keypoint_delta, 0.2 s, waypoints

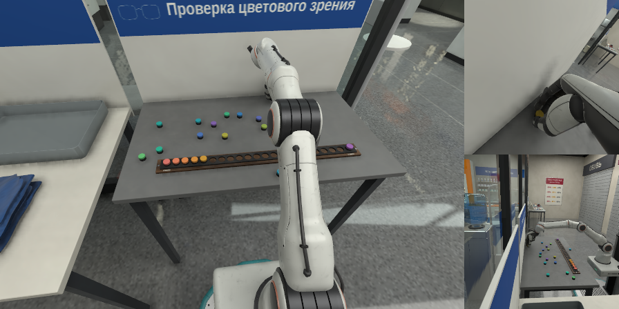R 199 537 895, -11 97 21, 89 0 47, 15, tips 21 48 177, 34 82 178, 9 85 179, -14 58 83, -31 58 76. Base. Camera 564, 0 74 68, 100 0 0

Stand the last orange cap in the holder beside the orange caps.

R500500500512499507487499493t501509498i499498499m500494498r499501497l501500499 B500500500
